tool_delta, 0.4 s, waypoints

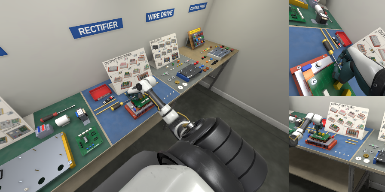R -90 613 513, -8 100 2, -94 -8 32, 7, tips 18 32 106, 18 63 108, 7 43 71, -10 40 63, -22 40 57. Base. Head -39 48. Camera 698, 0 75 67, 100 0 0

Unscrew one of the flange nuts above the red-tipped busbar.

R500497502499491587499t500499500i500499499m500500503r500500502l501500502
